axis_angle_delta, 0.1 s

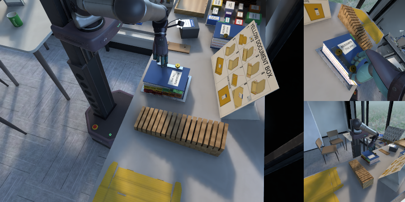R 411 87 107, 0 1 -100, 49 -87 -1, 30, tips 15 24 124, 24 69 126, 7 70 125, -10 40 66, -21 39 59. Base. Camera 708 -597 882, -26 47 -84, 89 45 -2

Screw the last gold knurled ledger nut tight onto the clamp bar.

position: 0.0 0.0 0.1; rotation: 0.00 0.00 1.00 37.5; gripper: 3.1; thumb: -0.1 0.0 0.0; index: 0.0 0.0 0.0; middle: 0.0 0.0 0.0; ring: 0.0 0.0 0.0; little: 0.0 0.0 -0.1
base: 0.0 0.0 0.0
